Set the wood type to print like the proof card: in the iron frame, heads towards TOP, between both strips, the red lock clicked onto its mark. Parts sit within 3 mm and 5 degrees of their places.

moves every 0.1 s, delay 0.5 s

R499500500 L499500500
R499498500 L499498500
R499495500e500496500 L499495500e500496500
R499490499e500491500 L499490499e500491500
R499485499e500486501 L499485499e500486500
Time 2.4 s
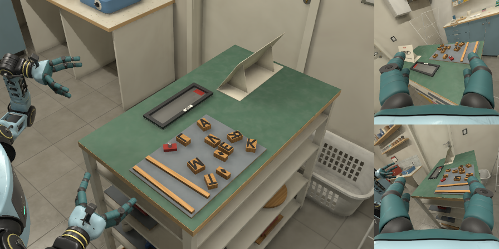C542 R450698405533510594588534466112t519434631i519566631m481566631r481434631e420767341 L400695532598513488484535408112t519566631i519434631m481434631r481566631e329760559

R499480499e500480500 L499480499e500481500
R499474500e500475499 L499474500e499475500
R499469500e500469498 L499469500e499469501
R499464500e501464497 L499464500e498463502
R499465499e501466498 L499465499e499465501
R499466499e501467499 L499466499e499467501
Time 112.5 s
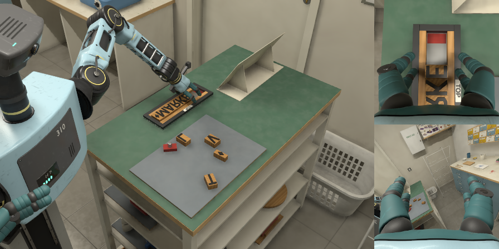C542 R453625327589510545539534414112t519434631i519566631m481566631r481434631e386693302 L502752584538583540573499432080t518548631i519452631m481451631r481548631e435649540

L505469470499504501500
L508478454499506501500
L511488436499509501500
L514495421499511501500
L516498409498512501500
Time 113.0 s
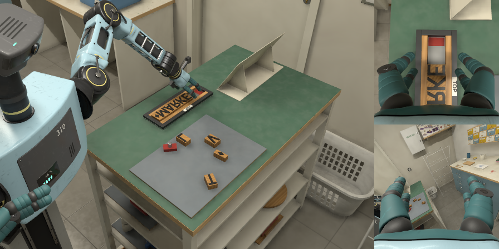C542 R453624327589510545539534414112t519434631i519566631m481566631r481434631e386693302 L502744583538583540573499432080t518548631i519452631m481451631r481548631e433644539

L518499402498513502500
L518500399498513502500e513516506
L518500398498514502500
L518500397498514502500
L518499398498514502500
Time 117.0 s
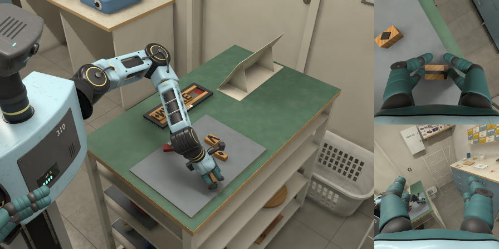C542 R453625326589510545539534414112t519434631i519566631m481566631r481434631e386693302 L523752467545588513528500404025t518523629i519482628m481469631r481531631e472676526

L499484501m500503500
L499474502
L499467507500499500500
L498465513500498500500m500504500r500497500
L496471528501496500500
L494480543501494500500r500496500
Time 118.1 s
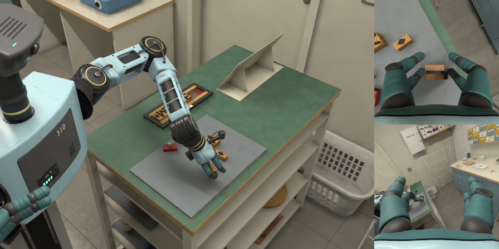C542 R453625326589510545539534414112t519434631i519566631m481566631r481434631e386693302 L523741470545588514529500404044t518530631i519470631m481469631r481532631e469670530

L487499594502487501500
L487499595502487501500
L487499595502488501500
L487499595503488501500r500495499e474483499
L487499595503488501500m500505499e480489499
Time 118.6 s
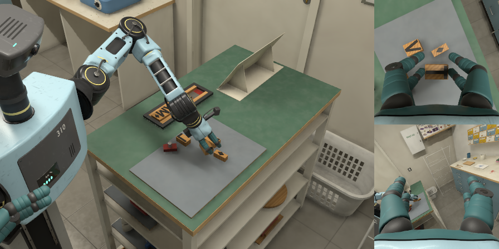C542 R453625326589510545539534414112t519434631i519566631m481566631r481434631e386693302 L520738497542588521540503408044t518530631i519470631m481469631r481532631e451657538

L488498595503488502500r500494499
L488499594503488502500
L488501593503488502500m500506499
L488504589503489501500
L489508580503490501500
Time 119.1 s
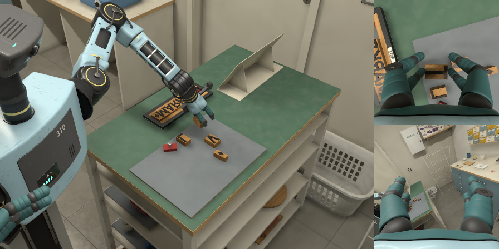C542 R453625326589510545539534414112t519434631i519566631m481566631r481434631e386693301 L515739534536588530554506416044t518530631i519470631m481469631r481531631e437646539

L491511568502491501500
L493513551502493501500
L495512535
L497509519r500493499
L498506508501499500500
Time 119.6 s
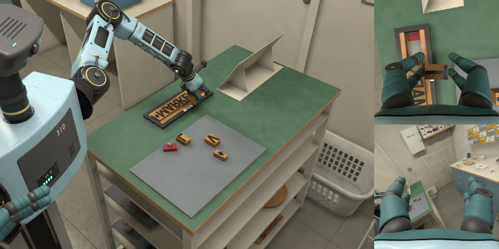C542 R453625327589510545539534414112t519434631i519566631m481566631r481434631e386693302 L511739570529588537566510426044t518530631i519470631m481469631r481531631e435645539

Lm500507499
hold
L499500500
hold
hold
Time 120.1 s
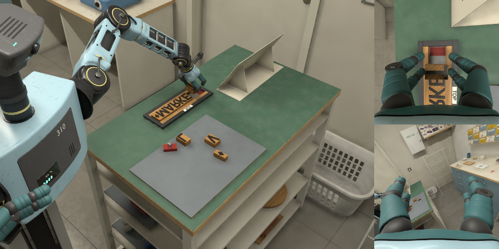C542 R453624327589510545539534414112t519434631i519566631m481566631r481434631e386693302 L508744590524588541572512432044t518530631i519470631m481469631r481531631e440649539

hold
hold
Lr500492499
L499499499m500508499
L499499498
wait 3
L499501500
L499504500500500501500r500492498
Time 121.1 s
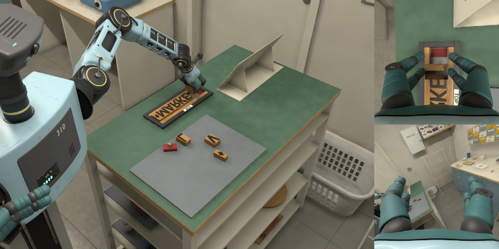C542 R453625327589510545539534414112t519434631i519566631m481566631r481434631e386693302 L508745591524588542573512432044t518530631i519470631m481469631r481531631e441650539

L499509500
L499513499500499502500
L500514498m500509499
L501511498
L501507498r500492499
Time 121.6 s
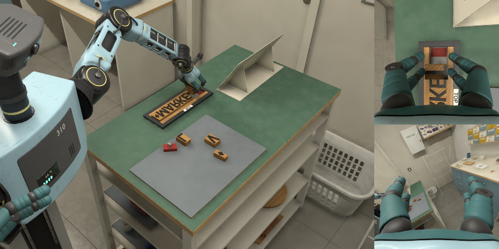C542 R453625327589510545539534414112t519434631i519566631m481566631r481434631e386693302 L508745591524588542573512432044t518530631i519470631m481469631r481531631e441650539

L501503497
L500501498499500499500m500509498
L499501499498500497500
L498503501496500495500e493505502
L497505502494500493500r500492499
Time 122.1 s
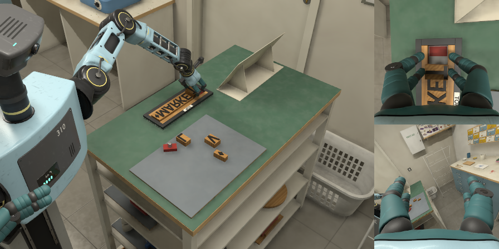C542 R453625327589510545539534414112t519434631i519566631m481566631r481434631e386693302 L509750591522588542573513433044t518530631i519470631m481469631r481531631e444652539

L496505501494500493500m500510498
L495504500495500494500
L495502499
L495501498
hold
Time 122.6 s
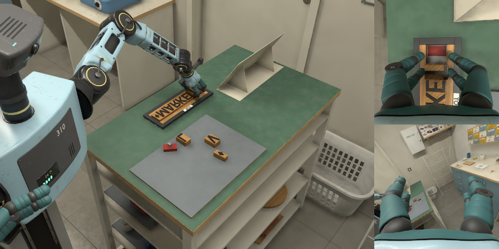C542 R453625327589510545539534414112t519434631i519566631m481566631r481434631e386693302 L509751590525588540573510433044t518530631i519470631m481469631r481530631e444653539

hold
Lm500511498
hold
hold
Lt500513500i500488500m500498500r500505500
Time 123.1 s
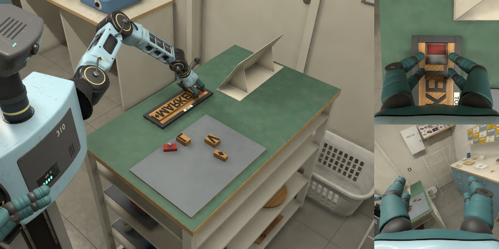C542 R453625327589510545539534414112t519434631i519566631m481566631r481434631e386693302 L508752590530589535574501433044t518530631i519470631m481469631r481531631e441654540

Lt500518501i500482500m500489501r500514501
Lt500516500m500486500r500517500
Lm500485500r500518500
Lr500516499
L500499500500500500500r500506500
L499499500r500500499
Lr500497500
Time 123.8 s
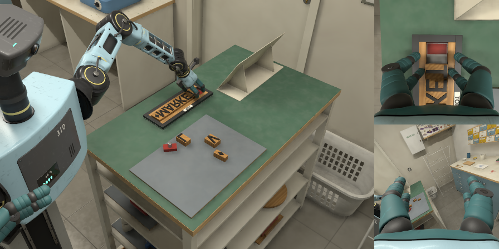C542 R453625327589510545539534414112t519434631i519566631m481566631r481434631e386693302 L507752590530589535574501433068t518543631i519459632m481464632r481535631e441654540

L499498500
L499495500
L499488499
L499479499
L500470496
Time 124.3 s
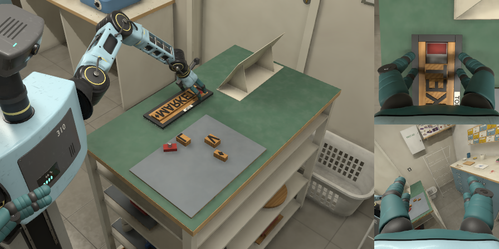C542 R453625327589510545539534414112t519434631i519566631m481566631r481434631e386693301 L507752590530589535574501432080t518548631i519452631m481452631r481550631e441654540

L501465491
L504468480500500499500
L508476466501500499500
L513485450501499498500
L517492434502498498500e499488497
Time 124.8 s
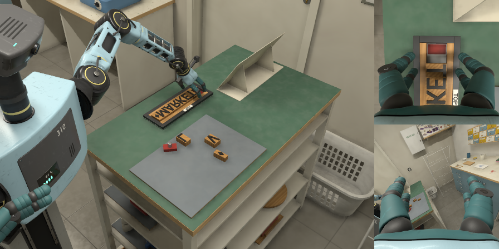C542 R453624327589510545539534414112t519434631i519566631m481566631r481434631e386693302 L507749590530589535574501433080t518548631i519452631m481452631r481548631e440652540

L521496422502498497500e503497499
L522498414502498497500e508505501
L524498410502498497500e515512502
L524499409502498497500
L525499408502498497500
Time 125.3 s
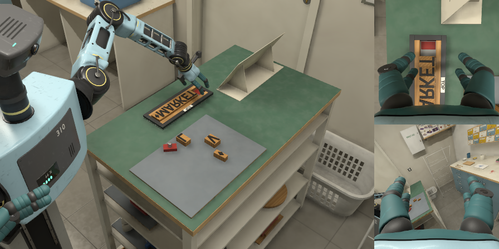C542 R453624327589510544539534414112t519434631i519566631m481566631r481434631e386693302 L510739579531588536574501433080t518548631i519452631m481452631r481548631e435645539

L524499408503498497500
L524500409503497497500
L523502411503497497500
L521505417502498497500
L518508427502498497500
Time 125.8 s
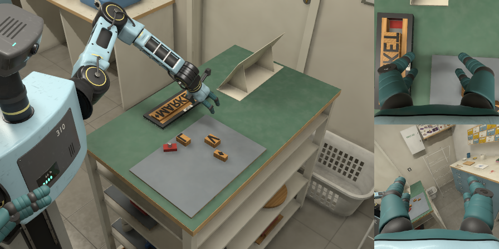C542 R453625327589510544539534414112t519434631i519566631m481566631r481434631e386693302 L519738546532586540576501435080t518548631i519452631m481452631r481548631e439647539

L514510442
L510511458501499498500
L506510473
hold
L500504494
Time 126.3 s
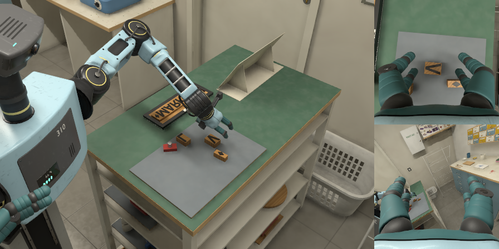C542 R453625326589510544539534414112t519434631i519566631m481566631r481434631e386693302 L528739512534583544578501438080t518548631i519452631m481452631r481548631e457660536

hold
hold
hold
hold
hold
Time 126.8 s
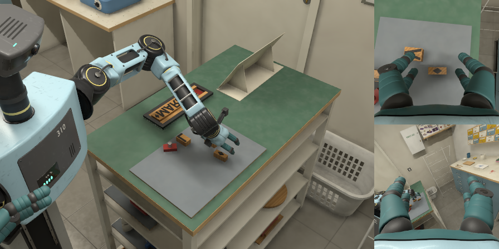C542 R453625326589510545539534414112t519434631i519566631m481566631r481434631e386693302 L532743498535582545579500439080t518548631i519452631m481452631r481548631e468670530

hold
L499500501
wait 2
L500503501t500488500i500511500m500511500r500488500
L500507501
L500516501t500488500i500511500m500511500r500488500
L500523501t500495500i500511500m500511500r500490500
L500523500t500495500i500505500m500505500r500495500
L500518500t500495500i500505500m500505500r500495500
L499510500i500505499m500505499r500494499
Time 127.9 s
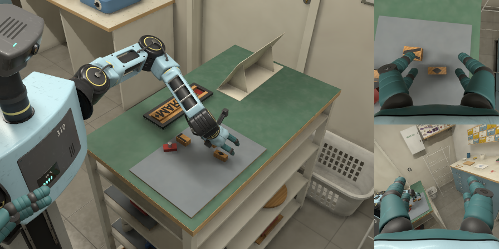C542 R453625326589510545539534414112t519434631i519566631m481566631r481434631e386693302 L532743498535582545579500439077t518546631i519453631m481453631r481547631e469671530

Lt500489498i500518496m500518496r500482496
Lt500496499i500506499m500507499r500493499
Lt500501500i500498500m500501500r500499500
hold
Li500494501r500499500
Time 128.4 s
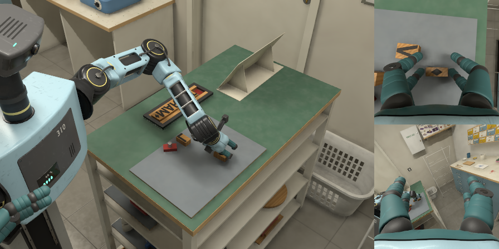C542 R453625326589510545539534414112t519434631i519566631m481566631r481434631e386693302 L533751498535582545579500439050t518533631i519467631m481467631r481533631e470674528

Lm500502500
hold
L499498500m500503500
L499493500r500498500
L499484501
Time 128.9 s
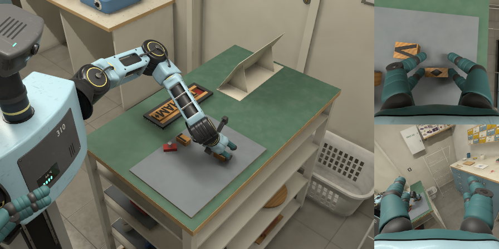C542 R453625326589510545539534414112t519434631i519566631m481566631r481434631e386693302 L532752498535582545579500439040t518529631i519472630m481468631r481532631e470674528

L499474502m500504500r500497500
L498468507
L496467514
L493474529501500501500r500496500
L491482544501501501500
L487491562502501502500m500504499
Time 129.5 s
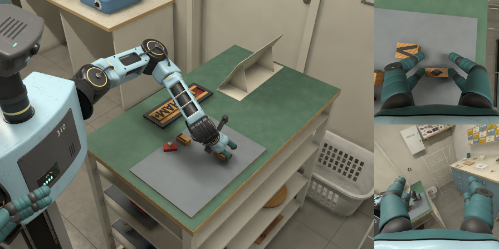C542 R453625326589510545539534414112t519434631i519566631m481566631r481434631e386693302 L532749498535582545579500439044t518530631i519470631m481468631r481532631e470673528

L484496576502502502500r500495499e457467519
L481498587502502502500e455465515
L479498593502502502500e456466511
L478499595502502503500e460469507
L478498596502502503500r500495499e465474504
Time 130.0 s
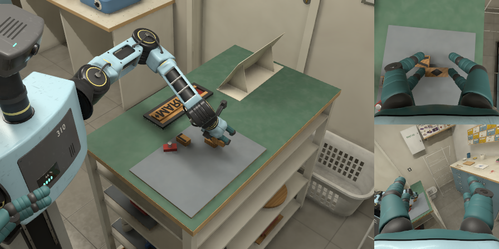C542 R453625326589510545539534414112t519434631i519566631m481566631r481434631e386693302 L531739507535582545579501438044t518530631i519470631m481469632r481532632e464666533

L479498596503503503500m500505499
L479498597503503502500
L479500595503503502500
L479503592503502502500
L481506583m500506499r500495499
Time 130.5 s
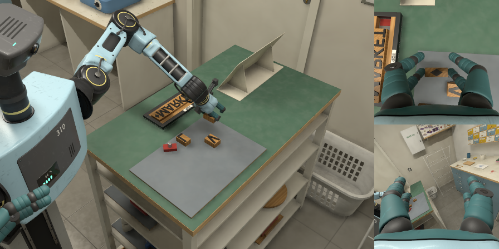C542 R453625327589510545539534414112t519434631i519566631m481566631r481434631e386693302 L524739541533582547577505436044t518530631i519470631m481468631r481531631e447653539

L484509570502502501500
L488510552r500494499
L492510536502501501500
L495508520
hold
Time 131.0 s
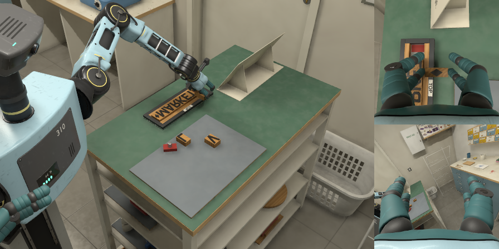C542 R453625327589510545539534414112t519434631i519566631m481566631r481434631e386693302 L516740577532582548574510434044t518530631i519470631m481469631r481531631e440647539

L498503503m500506499
hold
L499500500m500507499
hold
Lr500493499
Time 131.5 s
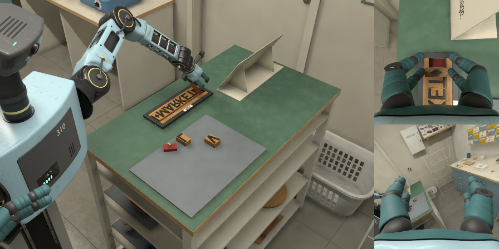C542 R453624327589510545539534414112t519434631i519566631m481566631r481434631e386693302 L513744595532582548573512433044t518530631i519470631m481469631r481531631e444649539

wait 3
L499499499
L499499498
hold
Lr500492499
Lm500508499
hold
hold
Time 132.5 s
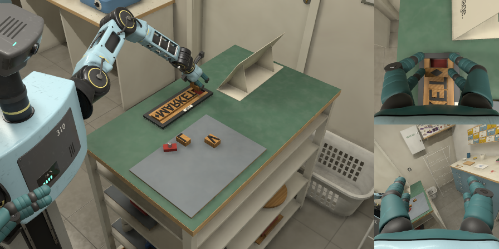C542 R453625327589510545539534414112t519434631i519566631m481566631r481434631e386693302 L512744595531581549573512433044t518530631i519470631m481469631r481531631e445650539

L499501500
L499503501499501500500
L499509501
L499513501498501500500
L500514499499501500500
L501511499
L501506497r500491499
L501503497
